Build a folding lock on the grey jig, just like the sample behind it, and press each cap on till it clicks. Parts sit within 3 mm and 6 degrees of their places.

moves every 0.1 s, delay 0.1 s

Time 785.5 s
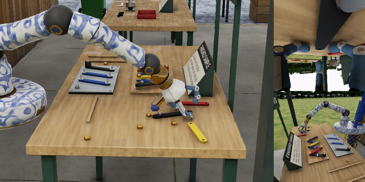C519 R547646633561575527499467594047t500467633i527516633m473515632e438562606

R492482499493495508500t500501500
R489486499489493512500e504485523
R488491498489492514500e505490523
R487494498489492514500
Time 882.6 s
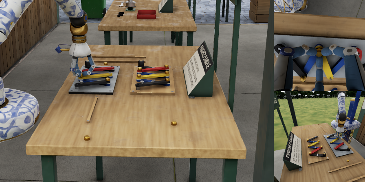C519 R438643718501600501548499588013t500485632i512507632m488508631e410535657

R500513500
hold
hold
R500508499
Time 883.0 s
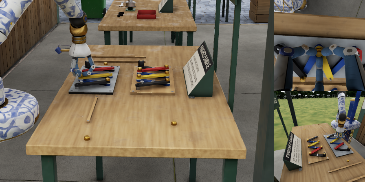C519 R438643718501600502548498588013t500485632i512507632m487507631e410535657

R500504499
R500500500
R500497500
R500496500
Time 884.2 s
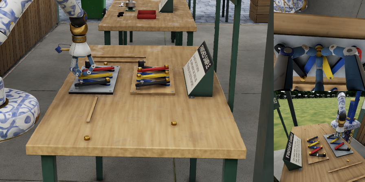C519 R438643718501600501548499588013t500485632i512507632m488507632e410534656

Rt500497500i502502500m497501500
Rt500497500i503502500m497502500
Rt500493500i507504500m494504500
R500500500
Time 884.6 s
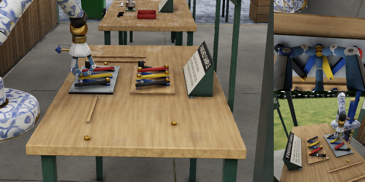C519 R438643718501600501548499588019t500482632i514508632m485509632e410534656

hold
hold
R500491500t500499500i502501500m498501500
R501482499
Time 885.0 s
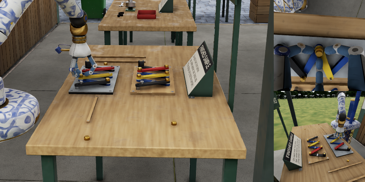C519 R438643718500600501548499588030t500476632i520511632m480512632e410534656

R507478491
R514478482
R523482471
R528487463
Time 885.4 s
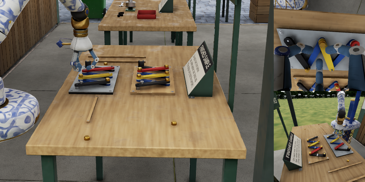C519 R442633713501600501548498588032t500476632i521512632m479512632e410529649

R531490460
R532492460
R531495459
R532496458
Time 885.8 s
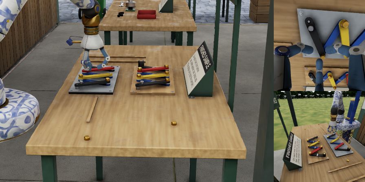C519 R456629696501600501548498588032t500476632i521512632m479512632e413526639

R532496458
R532497458
R532498459
R532499459
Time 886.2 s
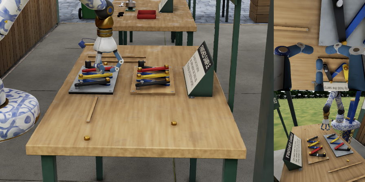C519 R471628679501600501548499588032t500476632i521512632m479512632e417527631

R533500459
R532500458
R532501458
R532501459
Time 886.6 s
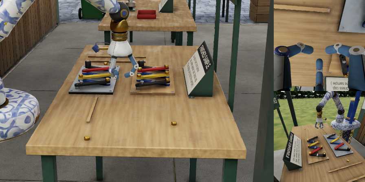C519 R484628663500600501548499588032t500476632i521512632m479512632e422529626

R532502459
R533502459
R532503459
R532504459
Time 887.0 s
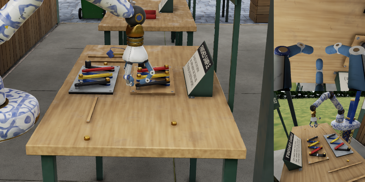C519 R501629644501600501548499588032t500476632i521512632m479512632e431536617

R532505459
R532507459
R531508459
R530509461
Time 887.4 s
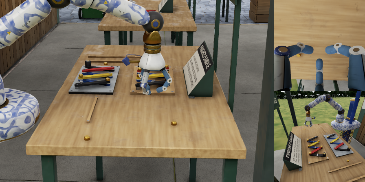C519 R515631626500600501548499588032t500476632i521512632m479512632e440547611

R527510466
R524512470
R519513476
R514513482
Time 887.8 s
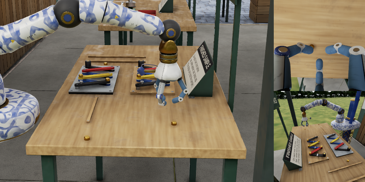C519 R527636612500600501548499588032t500476632i521512632m479512632e447562607

R509512489
R505511495
R502506498
hold
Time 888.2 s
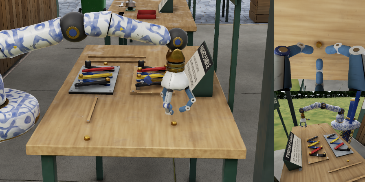C519 R531641608501600501548499588032t500476632i521512632m479512632e450568606

hold
hold
R500507501
R500515501499500500500
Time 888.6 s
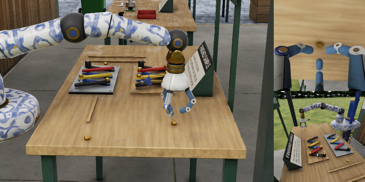C519 R531641608501600501548499588032t500476632i521512632m479512632e449568606

R500519500
R500518500
R500514500
R500510500
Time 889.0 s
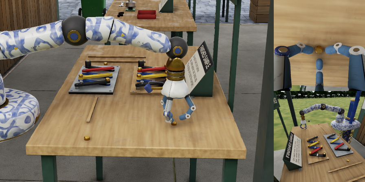C519 R531649608501600500548500588032t500476632i521512632m479512632e450572606

R500506500
hold
hold
hold
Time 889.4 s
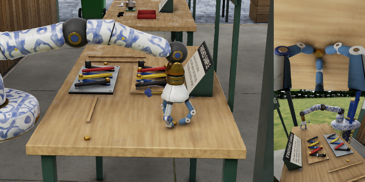C519 R531651608501600500548500588032t500476632i521512632m479512632e451572606

Rt500506500i496498500m504498500
hold
hold
Rt500503500i496498500m504498500
Rt500503500i496498500m504498500
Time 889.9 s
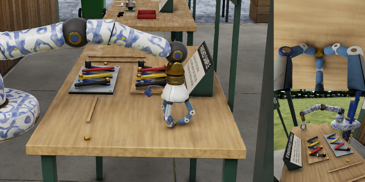C519 R531651608501600500548500588023t500482632i517510632m483510632e451572606

Ri496498500m504498500
Rt500503500i496497500m504497500
Rt500504500i496497500m504497500
Rt500499500i500499500m500499500
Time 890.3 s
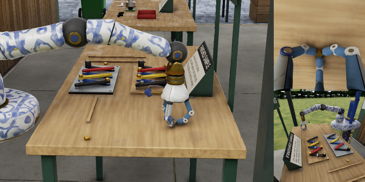C519 R531651608501600500548500588015t500485633i513508633m487508633e451572606

Rt500507495i489494492m510494492
Rt500515488i480488481m520489481
Rt500519484i476486475m524487476
Rt500518486i477487477m523487478
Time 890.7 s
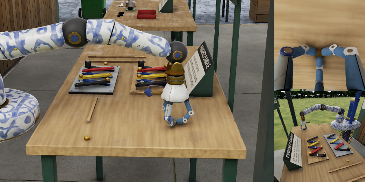C519 R531651608501600500548500588013t500485632i512507632m488507631e451572606

hold
Rt500519485i476486476m524486477
Ri476485475m524486476
hold
Rt500520484i475485474m525486475
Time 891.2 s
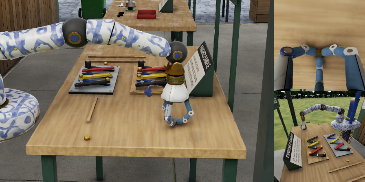C519 R531651608501600500548500588013t500485632i512508632m487507631e451572606

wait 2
R500492501
R499483503
R494479513
R489480524
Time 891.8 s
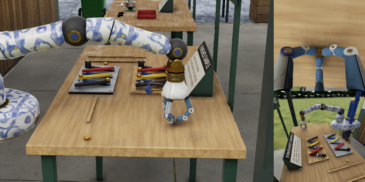C519 R530646610501600500548500588013t500485632i512508632m487507632e449568607

R483483535
R480485542
R478487545
R478490547
